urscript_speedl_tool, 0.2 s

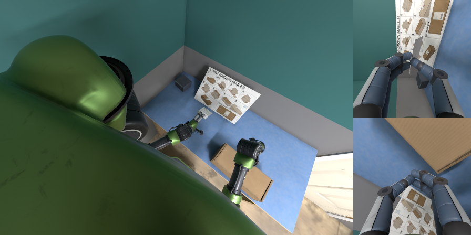R 426 737 154, 17 97 20, -98 18 -8, 0, tips 0 -3 145, 12 6 146, -12 6 146. L 168 713 358, 64 18 75, -11 98 -14, 0, tips 0 5 144, 12 -8 146, -12 -8 146. Base. Camera 1778, 0 90 44, 100 0 0

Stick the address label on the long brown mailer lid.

speedl(in_tool([-0.008, 0.006, -0.001, 0.00, 0.00, 0.00]), a=5) # right
rq_move(255) # right
set_thumb([0.000, 0.000, 0.000]) # right
set_index([0.000, 0.000, 0.000]) # right
set_middle([0.000, 0.000, 0.000]) # right
speedl(in_tool([-0.010, 0.002, 0.002, 0.00, 0.00, 0.00]), a=5) # left
rq_move(255) # left
set_thumb([0.000, 0.000, 0.000]) # left
set_index([0.000, 0.000, 0.000]) # left
set_middle([0.000, 0.000, 0.000]) # left
set_base([-0.004, -0.033, 0.00])
